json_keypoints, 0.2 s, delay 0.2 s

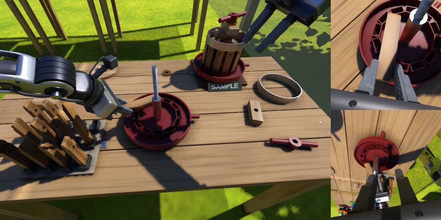R 464 -233 294, -9 49 -87, -89 -44 -15, 32. L 442 99 113, 37 -40 -84, -84 -53 -12, 27. Base. Head -3 49. Camera 118 -5 467, 65 -4 -76, -6 -100 0
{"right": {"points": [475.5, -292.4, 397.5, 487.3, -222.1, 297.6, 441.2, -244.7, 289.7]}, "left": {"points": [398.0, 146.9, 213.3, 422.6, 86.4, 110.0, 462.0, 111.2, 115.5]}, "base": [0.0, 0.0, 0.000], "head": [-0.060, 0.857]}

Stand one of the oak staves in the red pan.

{"right": {"points": [478.4, -242.2, 404.6, 490.9, -167.1, 308.2, 453.9, -199.7, 292.0]}, "left": {"points": [392.2, 194.9, 251.6, 432.6, 114.1, 172.1, 450.0, 123.9, 173.5]}, "base": [0.2, 0.0, 0.000], "head": [-0.062, 0.856]}
